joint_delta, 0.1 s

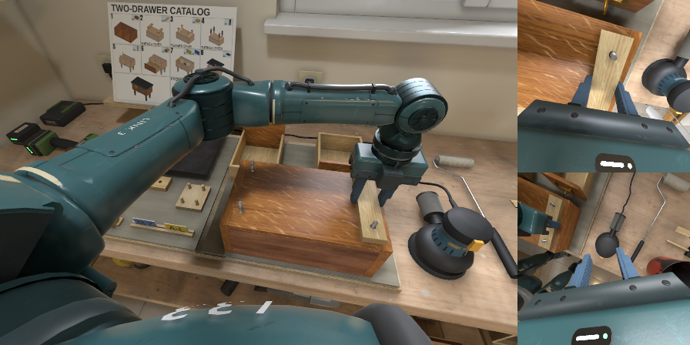R joints 105 49 -89 88 103 -85 -11, 534 -226 311, 18 24 -95, 79 -61 -1, 44. L joints 84 7 -86 78 83 -92 87, 478 -28 158, 1 0 -100, 28 -96 0, 41. Torso joints 492. Base. Head 26 45. Camera 102 36 542, 63 31 -71, 44 -90 0

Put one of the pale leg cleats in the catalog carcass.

L499500502496503500496514 B500500500
